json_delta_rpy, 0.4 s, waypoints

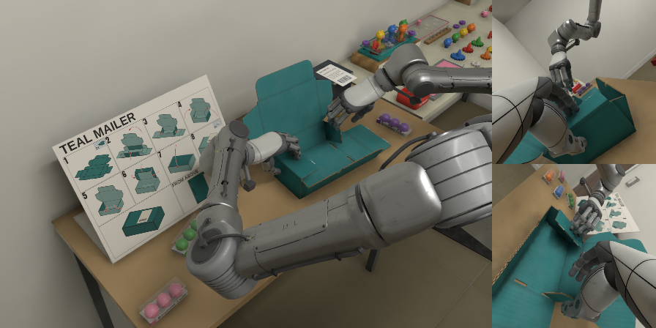R 590 -122 107, 36 -3 -93, 18 98 4, 45, tips 13 20 134, 25 81 135, 6 81 135, -11 81 131. L 578 95 72, 7 -53 -85, 1 85 -53, 45, tips 14 -20 134, 25 -81 135, 7 -82 136, -11 -81 132. Base. Camera -121 698 916, 61 -41 -68, -56 -83 0

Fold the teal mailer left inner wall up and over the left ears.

{"right": {"position": {"x": 9.9, "y": -6.7, "z": 6.0}, "rotation": {"roll": -0.6, "pitch": 12.7, "yaw": -11.3}, "grip": 0.75, "thumb": {"thumb_x": -3.2, "thumb_y": -17.2, "thumb_z": -0.8}, "index": {"index_x": 0.2, "index_y": 17.5, "index_z": 0.0}, "middle": {"middle_x": 0.0, "middle_y": 17.2, "middle_z": 0.0}, "ring": {"ring_x": -0.2, "ring_y": 17.5, "ring_z": 0.1}}, "left": {"position": {"x": -1.5, "y": -0.7, "z": -9.6}, "rotation": {"roll": 1.2, "pitch": 0.4, "yaw": -0.1}, "grip": 0.42, "thumb": {"thumb_x": 0.2, "thumb_y": -0.9, "thumb_z": -0.5}, "index": {"index_x": -0.1, "index_y": 2.6, "index_z": 0.2}, "middle": {"middle_x": 0.0, "middle_y": 2.7, "middle_z": 1.2}, "ring": {"ring_x": 0.1, "ring_y": 0.4, "ring_z": 0.0}}, "base": {"forward": 0.0, "left": 0.2, "turn_left": 0.0}}
